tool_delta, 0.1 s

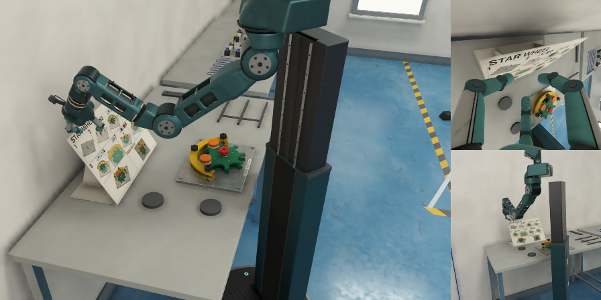R -447 750 1254, 0 81 59, 78 -37 51, 50, tips 0 -34 153, 29 16 153, -29 16 153. Base. Camera 1053, 1 56 83, 100 -2 0

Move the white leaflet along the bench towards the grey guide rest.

R526514512499492518501t500501501i500500500m500500500 B500500500
